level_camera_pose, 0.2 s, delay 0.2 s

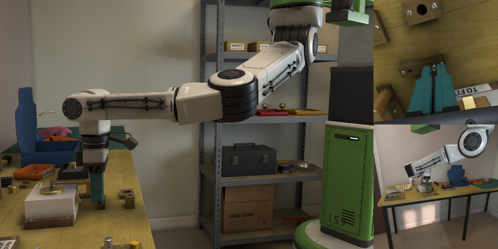R -218 286 807, 0 100 1, 15 0 -99, 7. Base. Camera 318, 0 13 99, 100 -1 0
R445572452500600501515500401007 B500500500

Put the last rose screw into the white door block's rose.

R445562452500600501528500404000
